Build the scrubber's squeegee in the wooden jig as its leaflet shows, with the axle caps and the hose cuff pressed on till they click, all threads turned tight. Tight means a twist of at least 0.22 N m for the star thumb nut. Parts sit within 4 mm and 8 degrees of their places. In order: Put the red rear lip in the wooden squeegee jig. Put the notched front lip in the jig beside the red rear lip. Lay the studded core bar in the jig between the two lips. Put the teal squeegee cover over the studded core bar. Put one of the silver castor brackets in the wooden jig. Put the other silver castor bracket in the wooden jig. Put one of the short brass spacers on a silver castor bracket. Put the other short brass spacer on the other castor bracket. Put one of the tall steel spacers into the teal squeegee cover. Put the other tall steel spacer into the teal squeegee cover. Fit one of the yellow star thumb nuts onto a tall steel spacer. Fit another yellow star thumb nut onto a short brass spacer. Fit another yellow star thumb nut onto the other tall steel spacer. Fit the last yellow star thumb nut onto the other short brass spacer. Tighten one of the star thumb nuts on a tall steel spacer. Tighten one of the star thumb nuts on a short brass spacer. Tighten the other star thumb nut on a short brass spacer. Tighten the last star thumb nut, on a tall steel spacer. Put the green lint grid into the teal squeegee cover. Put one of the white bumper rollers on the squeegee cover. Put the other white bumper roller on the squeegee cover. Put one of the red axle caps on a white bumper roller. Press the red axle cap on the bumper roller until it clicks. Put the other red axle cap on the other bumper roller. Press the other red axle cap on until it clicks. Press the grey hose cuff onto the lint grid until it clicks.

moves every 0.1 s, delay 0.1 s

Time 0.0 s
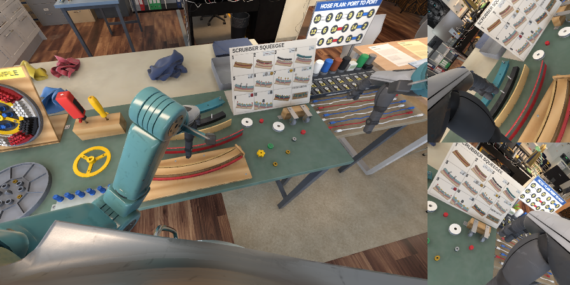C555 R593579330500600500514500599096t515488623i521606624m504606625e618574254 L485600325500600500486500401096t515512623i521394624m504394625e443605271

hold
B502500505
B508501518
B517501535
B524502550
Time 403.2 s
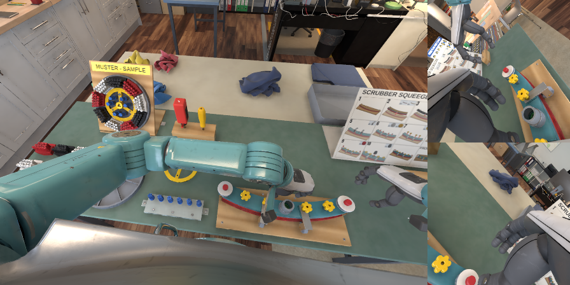C555 R607619291500600500496500600045t515517624i524577626m506577626e606591199 L551619291503600506401504487047t515484624i524423625m506422626e454582300

hold
hold
hold
hold
hold
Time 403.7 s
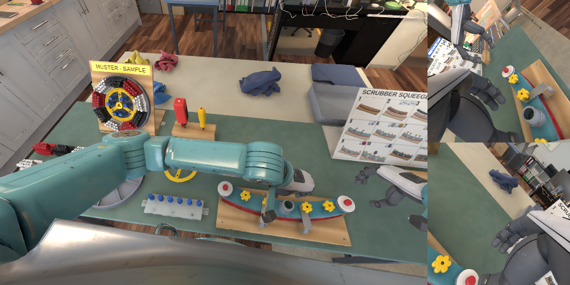C555 R607619291500600500496500600045t515517624i524577626m506577626e606591199 L551619291503600506401504487047t515484624i524423625m506422626e454582300

done
